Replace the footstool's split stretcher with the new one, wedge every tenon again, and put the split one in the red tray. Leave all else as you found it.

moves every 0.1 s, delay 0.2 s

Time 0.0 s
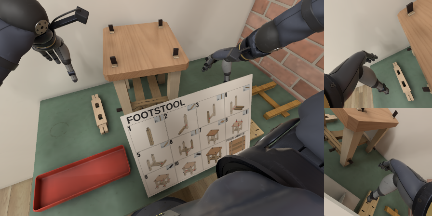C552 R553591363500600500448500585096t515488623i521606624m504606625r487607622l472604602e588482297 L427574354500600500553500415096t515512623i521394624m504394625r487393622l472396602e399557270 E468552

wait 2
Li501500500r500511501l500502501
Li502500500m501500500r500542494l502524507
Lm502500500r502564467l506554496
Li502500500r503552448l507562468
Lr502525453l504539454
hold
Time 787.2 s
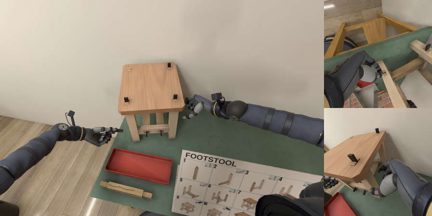C551 R526628356424565494492500600036t515511624i515582626m506543574r490540566l479539560e624576285 L445659348595504530505400498000t515462624i516445625m507455563r490457556l478458551e390596261 E489551

L512499504
hold
hold
hold
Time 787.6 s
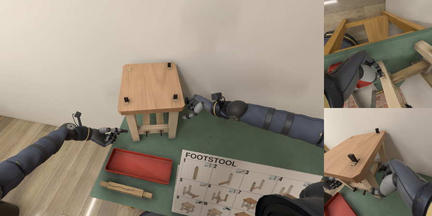C551 R526628356424565494492500600036t515511624i515582626m506543574r490540566l479539560e624576285 L449662350596505529504400502000t515462624i516445625m507455563r490457556l478458551e393597265 E489551

L500500500
hold
hold
R499500499
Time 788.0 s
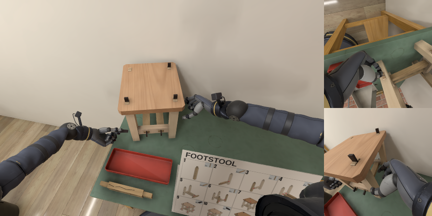C551 R526628356424565494492500600036t515511624i515582626m506543574r490540566l479539560e625576285 L450662350596505529505400502000t515462624i516445625m507455563r490457556l478458551e394597265 E489551

R499500499 L500500500
hold
hold
R493507499
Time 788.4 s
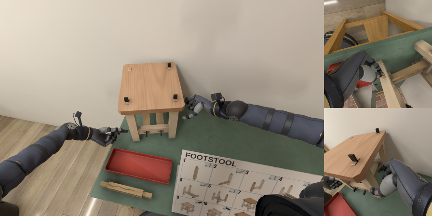C551 R526628355424565494492500600036t515511624i515582626m506543574r490540566l479539560e624576285 L450662350596505529505400502000t515462624i516445625m507455563r490457556l478458551e394597265 E489551

R485513499
R482515498
R484513499 L500500500
R486512499
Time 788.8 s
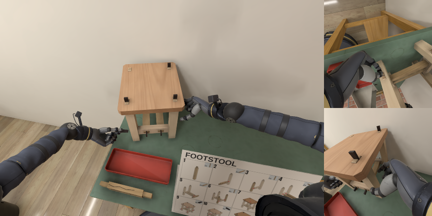C551 R523631355424564494492500600036t515511624i515582626m506543574r490540566l479539560e622580286 L450662350596505529505400502000t515462624i516445625m507455563r490457556l478458551e393597265 E489551

R489510498
R494505499500501501500
hold
R500500500500500500500
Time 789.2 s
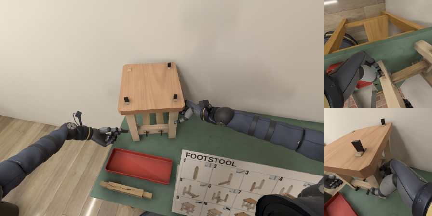C551 R517636355424564494492500600036t515511624i515582626m506543574r490541566l479539560e618587286 L450662350596505529505400502000t515462624i516445625m507455563r490457556l478458551e394597265 E489551

hold
hold
Rt500505500i500496500
Rt500506500i500495500
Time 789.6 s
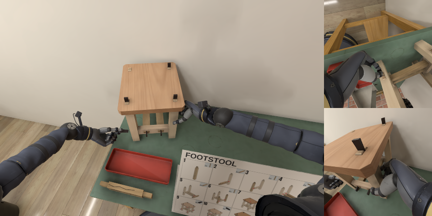C551 R517636355424564494493500600036t515511624i515582626m506543574r490540566l479539560e618588286 L450662350596505529505400502000t515462624i516445625m507455563r490457556l478458551e394597265 E489551

Ri500495500
Rt500504500i500495500
Rt500504500i500495500
Ri500494500
Rt500504500i500494500
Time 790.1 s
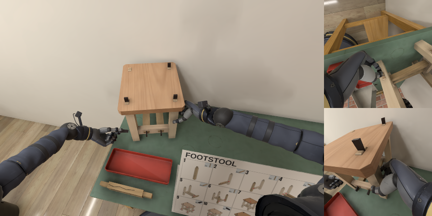C551 R517636355424564494492500600028t515517624i515577626m506543574r490540566l479539560e618588286 L450662350596505529505400502000t515462624i516445625m507455563r490457556l478458551e394597265 E489551

Rt500504500i500494500
Rt500504500i500494500
Rt500500499i500498500
Rt501510498i502488497m500500499r500500499l500500499
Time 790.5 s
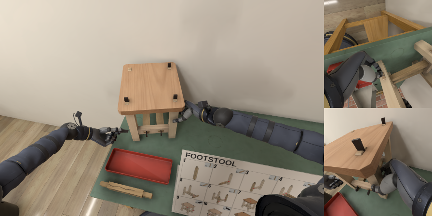C551 R517636355424564494493500600021t515521624i515571626m506543574r490540566l479539560e618588286 L450662350596505529505400502000t515462624i516445625m507455563r490457556l478458551e394597265 E489551

Rt502521495i503478493m500500497r500500497l501500497
Rt502529491i504471489
Rm500500497r500500497
Rt503529491i505471489m500500497r500500497l501501497
Rt503528491m500500497
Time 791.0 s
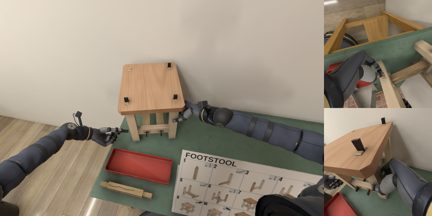C551 R517636355423564494492500600017t515523624i514568625m507543572r490540563l479539557e618588286 L450662350596505529505400502000t515462624i516445625m507455563r490457556l478458551e394597265 E489551

Rm500500497r500500497
Rm500500497r500500497l500500498
hold
R499498499m500500497r500501497l500500498
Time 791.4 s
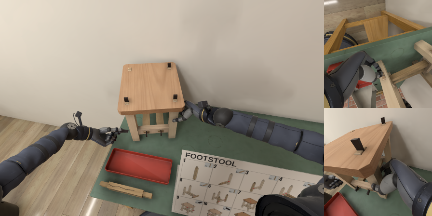C551 R517637355424564494493500600017t516524624i517568626m507544568r490540560l479540555e618588286 L450662350596505529505400502000t515462624i516445625m507455563r490457556l478458551e393597265 E489551

R498497499
hold
Rm500501498r499501499l500501499
hold
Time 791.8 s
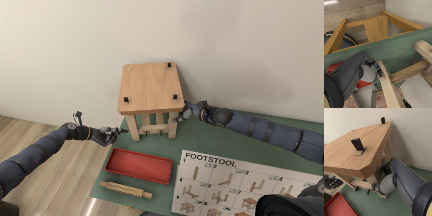C551 R516636354424564494493501600017t516524624i517568626m507544565r490541557l479540552e617588285 L450662350596505529505400502000t515462624i516445625m507455563r490457556l478458551e393597265 E489551

hold
Rt503528491m500501499r500501499l500501499 L501499500499501499500
L503499500497501497500
L504499500497501496500
L504499500498501497500
L504499500
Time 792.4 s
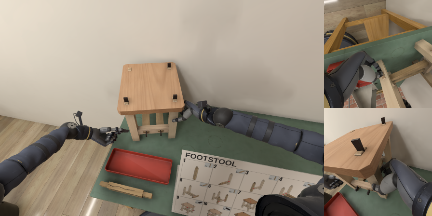C551 R516636354424564494493501600018t515524624i517568626m507545563r490542556l478541551e617588286 L450662350596504528503400504000t515462624i516445625m507455563r490457556l478458551e394598266 E489551

L504499500
L504500499499500500500
L504500499
L504500499500498500500
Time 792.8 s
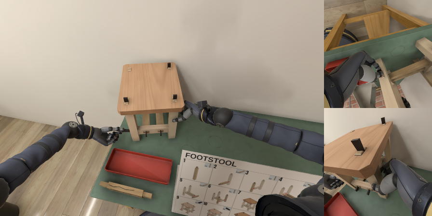C551 R516636354424564494493501600018t515524624i517568626m507545562r490542556l478542551e617588286 L452662350596502527500400506000t515462624i516445625m507455563r490457556l478458551e396598267 E489551

L504500498501495500500
L504500495500492500500
Rt504528491r500501500 L504499494500490500500
L504500495500492500500
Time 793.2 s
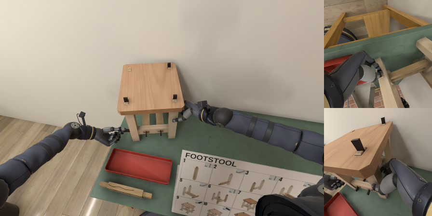C551 R516636354424564494493501600018t515524624i517568626m507545562r490542556l478542551e617588285 L454662350595502530500400506000t515462624i516445625m507455563r490457556l478458551e395599266 E489551

hold
L500500499
hold
hold
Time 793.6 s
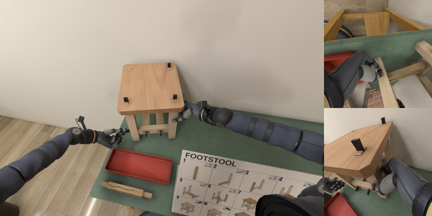C551 R516636354424564494493501600018t516524624i517568626m507545562r490543556l478542551e617588286 L455662349592502540499400506000t515462624i516445625m507455563r490457556l478458551e392599262 E489551

hold
hold
Rt505528491 L499499498
hold
hold
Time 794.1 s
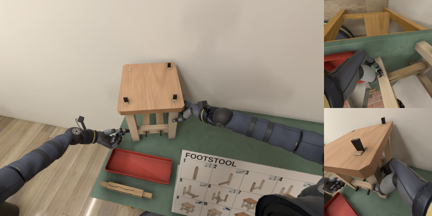C551 R516636354424564494493501600018t516524624i517568626m507545562r490543556l478542551e617588286 L455662349592502540499400507000t515462624i516445625m507455563r490457556l478458551e392599262 E489551

hold
L502499499t501484493i503515494m500501501r500501501l501500501
L504499500t503473487i505526487m500501502r500501502
L505500500t504467482i507532482m500500501r500500501l500500501
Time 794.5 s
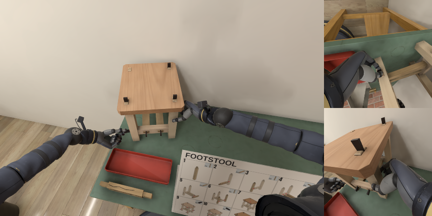C551 R516636354424564494493500600018t516524624i517568626m507545562r490543556l478542551e617588286 L455662349592502540499400507000t515462624i516445625m507455563r490457556l478458551e392599261 E489551

L505500500t504468483i506533481m500499499r500499499
L505499499l500500499
L506499499
L506499500m500500499
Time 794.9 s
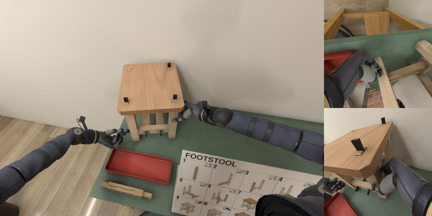C551 R516636354424564494493500600018t516524624i517568626m507545562r490543556l478542551e617588286 L457662349592502540500400507000t515460623i516445625m507455564r490457557l478458552e392599262 E489551

L506499500
R499498499
hold
Rt506528491
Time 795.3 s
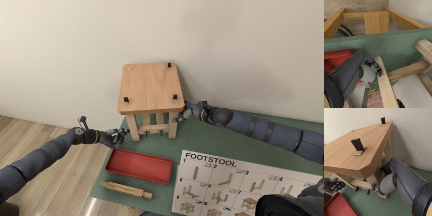C551 R517636354424564494493500600018t516524624i517568626m507545562r490543556l478542551e618588285 L458662349591503540500400507000t515460623i516446625m507455563r490457556l478458551e393599262 E489551

hold
L500500499500500500500
hold
hold
hold
L500500499
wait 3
Lt504470485i506531483
Lt502485494i503516493
Lt500501500i500499500
Lt500502500i500498500
L500499500t499502500i499497500
Lt500503500i499497500
Lt500508500i499492500m500501503r500501502l500501502
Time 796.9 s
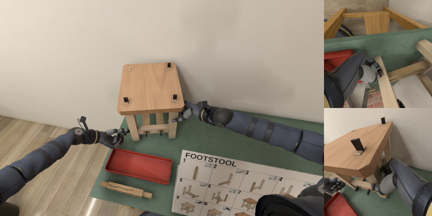C551 R516636354424564494493500600018t517524624i517568626m507545562r490543556l478542551e617588285 L458662349591503540500400507000t515462624i517444626m507455563r490457556l478458551e393599262 E489551

Li499493500m500500504r500503504l500501503
Li499495500m500501508r500503505l501503504
Li499498500m500500505r500501506l501501505
Lm500499504r500500504
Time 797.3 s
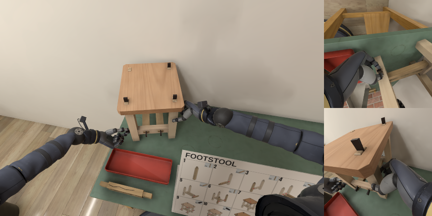C551 R516636354424564494493500600018t517524624i517568626m507545562r490543556l478542551e617588285 L458662349591503540500400507007t515469624i516437625m507456565r490458558l478459553e393599262 E489551

Lm500500502r500499503l500500503
Lm499500502r500500502
Lr500500502l500500502
Lm500500502
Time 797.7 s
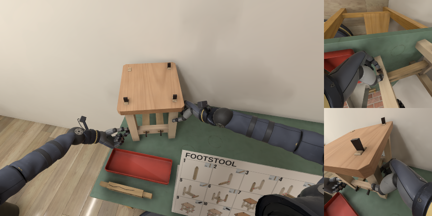C551 R516636354424564494493500600018t517524624i517568626m507545562r490543556l478542551e617588285 L458662349591503540500400507011t515471624i515435625m507456571r490459564l478461558e393599262 E489551

R500499499t506528491 Lm500500502
hold
Lm500501501
hold
hold
R500499499
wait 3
Rt504519495i501480494
Rt501504499i500495499
Rt500499500i500501500
Rt500498500i501502500
Rt500497500i501503500
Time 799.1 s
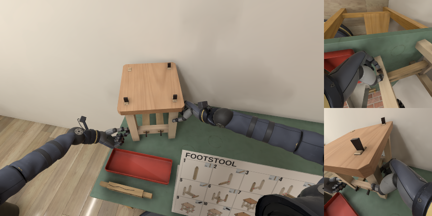C551 R517636354424564494492500600019t517523624i517569626m507545562r490543556l478542551e618588285 L458662349591503540500400507010t515471624i515435625m506457574r490460566l478461559e393599262 E489551

R500501500t500495500i500505500m500500501r500499501l500500501
Rt499489500i499512500m500499505r500498503l500499504
Rt499491500i498510499m500498507r500497505l500499503 L500500500
Rt499494500m500498507r500498506l501498505
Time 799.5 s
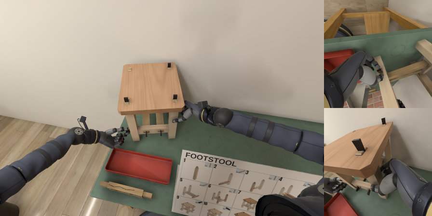C551 R516636354423564494492500600024t517520624i518573626m507545563r490543556l478542551e618588286 L458662349591503540500400507010t515471624i515435625m506457574r490460566l478461559e393599262 E489551

Rt499498500i498501500m500500506r500500504l500500503
Rt499500500i499500500m500500505r500500504l500500503
Rr500500502l500500502
Rr500500502
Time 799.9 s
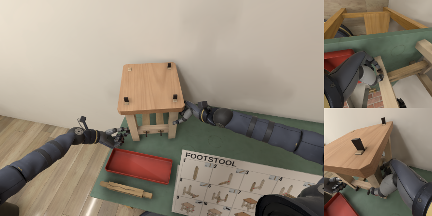C551 R516636354423564494492500600037t516511624i516583625m507543571r490540562l478540556e618588286 L458662349591503540500400507010t515471624i515435625m506457574r490460566l478461559e393599262 E489551

Rr500500502
Rl501500501
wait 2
R501500500l500499501
hold
R501500500
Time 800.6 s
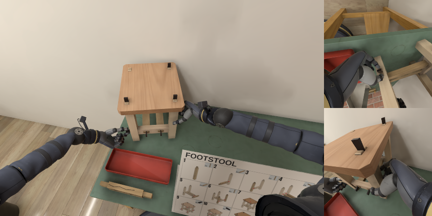C551 R516636354424564494492500600037t515511624i515582625m507543574r490540566l479540559e618588286 L458662349591503540500400507010t515471624i515435625m506457574r490460566l478461559e393599262 E489551

hold
hold
R509491501t500502500i500498500 L489500499501500499500t500502501i500498500
R518481502t500510500i500490500 L479499498502500499500t500511501i500489500
R523477502t500512500i500488500 L477497497504501501500t500517500i500483500
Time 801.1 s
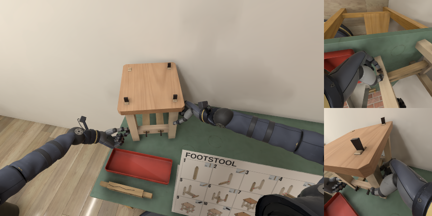C551 R517636354423564494492500600036t515511624i515582625m507543574r490540566l479539560e618588286 L457662349592502540500400507010t515471624i515435625m506457574r490460566l478461559e393599262 E489551

R524481501500500501500t500511500i500488500 L481494499507503503500
R525490500500504504500t500510500 L489491500511505505500
R526498500500509506500t500502500i500495500 L496489501514506507500
R530504498501512505500t500503500i500496500 L500488500515506507500
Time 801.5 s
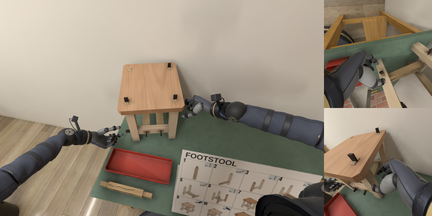C551 R527628356423563495494500600019t515523624i515570625m507543574r490540566l479539560e624577285 L449660349593501538502400499034t515487624i515419626m506457574r490460566l478461559e390598259 E489551

R536505498502513502500t500502499i500497499 L500489500514506507500
R542504497503513498500t501514496i502487496m500500498r500500498l500501498 L499490500514506507500
R548503497504513495500t500503499i500496499m499500500r500500499l501500500 L500489501515506507500
R551502496504512492500t501511497i501489497m500500498r500500498l501500498 L500489501516507507500
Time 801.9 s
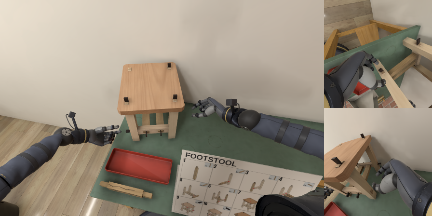C551 R541629355420559510511498599012t515527624i516565625m507543574r490540566l479539560e629578273 L448655348595504530511403477036t515488624i515418625m506457574r490460566l478461559e388597256 E489551

R552501494503511490500t499493502i498507502m500500501r500500501l500500501e510487469 L500488501516507508500
R551500493503510488500t500504500i500498500m500500499r500500499l500500499 L500489501516507508500
R550500492503508487500t499493502i499508502m500500502r500500501l500500501 L500489501516507508500
R550501490502507487500r500500501 L501489501516507507500e496498496
